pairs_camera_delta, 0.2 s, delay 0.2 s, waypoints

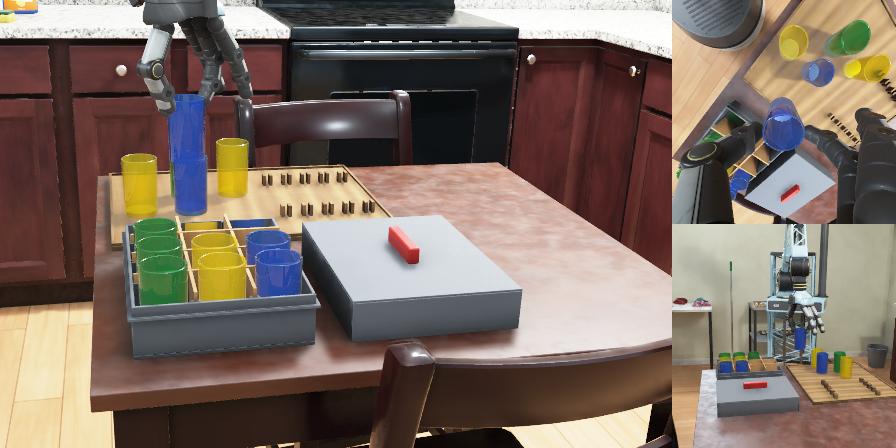R -222 -190 1302, -1 93 37, 59 -29 76, 51, tips 0 -39 176, 30 101 174, 0 35 178, -30 97 175. Camera 1247, 3 -94 -33

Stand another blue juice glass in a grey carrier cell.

position x=+58 y=+32 z=-84 rotation rx=-0.3 ry=+2.8 rz=+0.9 grip=-14 thumb thumb_x=+0 thumb_y=+14 thumb_z=-3 index index_x=+0 index_y=+1 index_z=+0 middle middle_x=+0 middle_y=-20 middle_z=-6 ring ring_x=+0 ring_y=-3 ring_z=+1
